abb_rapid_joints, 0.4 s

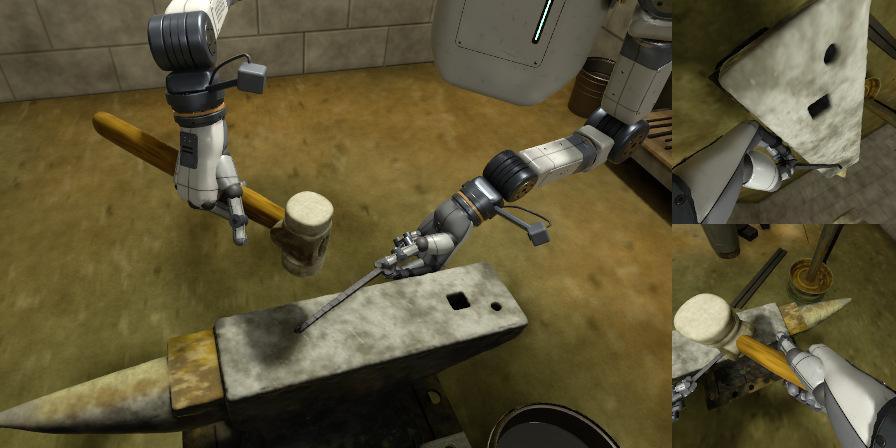R joints 68 52 -68 84 84 -76 39, 477 -199 86, -44 33 -83, 88 0 -47, 0, tips 64 96 78, 21 34 77, 5 31 63, -11 29 57, -27 32 62. L joints -16 9 -28 115 8 -42 167, 398 -19 -1, 79 -61 4, -5 -1 100, 0, tips 15 -40 124, 24 -53 126, 7 -53 125, -10 -43 56, -22 -41 51. Torso joints 456. Camera 850 93 539, -64 -29 -71, -47 88 6
T_ROB_R: MoveAbsJ [67.7,51.8,-68.0,83.7,84.5,-76.0,38.5], vmax, fine, tool0;
T_ROB_R: g_MoveTo 0.0;
T_ROB_R: Set_thumb [64.3,96.4,78.4];
T_ROB_R: Set_index [21.5,34.2,77.3];
T_ROB_R: Set_middle [5.4,30.9,63.4];
T_ROB_R: Set_ring [-11.0,29.1,56.8];
T_ROB_R: Set_little [-26.6,32.1,62.2];
T_ROB_L: MoveAbsJ [-16.2,8.6,-28.4,114.8,7.9,-41.8,167.3], vmax, fine, tool0;
T_ROB_L: g_MoveTo 0.0;
T_ROB_L: Set_thumb [14.5,-40.4,123.8];
T_ROB_L: Set_index [23.7,-53.3,125.7];
T_ROB_L: Set_middle [7.1,-53.5,125.2];
T_ROB_L: Set_ring [-9.9,-43.1,55.7];
T_ROB_L: Set_little [-21.7,-41.3,50.8];
Set_torso [456.1];

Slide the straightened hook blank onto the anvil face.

T_ROB_R: MoveAbsJ [67.1,53.0,-66.9,84.2,86.2,-74.5,37.4], vmax, fine, tool0;
T_ROB_R: Set_thumb [64.5,95.9,79.3];
T_ROB_R: Set_index [21.6,30.7,66.2];
T_ROB_R: Set_middle [5.6,33.5,57.2];
T_ROB_R: Set_ring [-11.7,31.9,50.0];
T_ROB_R: Set_little [-27.1,33.7,58.7];
T_ROB_L: MoveAbsJ [-15.1,4.4,-29.1,119.1,0.2,-54.6,167.2], vmax, fine, tool0;
T_ROB_L: g_MoveTo 0.4;
T_ROB_L: Set_thumb [16.8,-58.3,116.8];
T_ROB_L: Set_index [21.6,-44.2,121.3];
T_ROB_L: Set_middle [5.7,-45.0,121.1];
T_ROB_L: Set_ring [-10.0,-43.3,55.5];
T_ROB_L: Set_little [-21.3,-41.3,50.8];
